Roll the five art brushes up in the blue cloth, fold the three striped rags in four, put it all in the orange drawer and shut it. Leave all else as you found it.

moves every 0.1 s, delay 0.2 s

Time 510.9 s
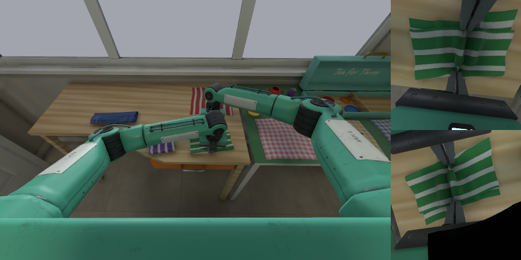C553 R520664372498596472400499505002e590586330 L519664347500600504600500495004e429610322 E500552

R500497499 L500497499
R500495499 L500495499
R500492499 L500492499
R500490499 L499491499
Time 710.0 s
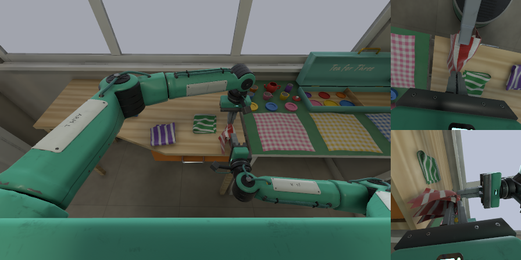C552 R539630346499514599500401514009e631617280 L539632366500600496400500500003e452570336 E500552

hold
hold
hold
hold
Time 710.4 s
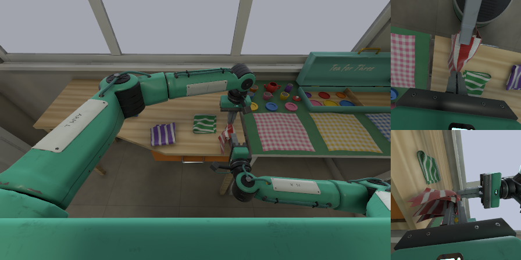C552 R539630346499514599500401514009e631617280 L539632366500600496400500500003e452570336 E500552

hold
hold
hold
hold
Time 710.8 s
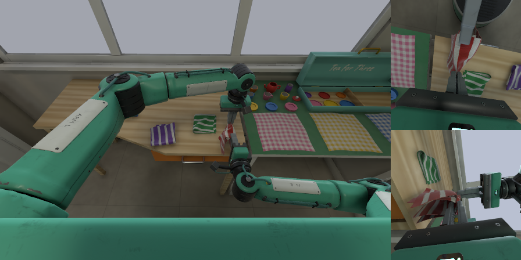C552 R539630346499514599500401514009e631617280 L539632366500600496400500500003e452570336 E500552

hold
hold
hold
hold
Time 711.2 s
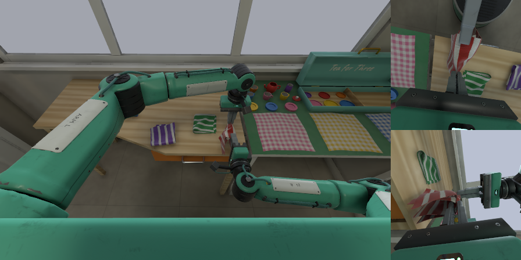C552 R539630346499514599500401514009e631617280 L538632366500600496400500500003e452570336 E500552

hold
hold
hold
hold
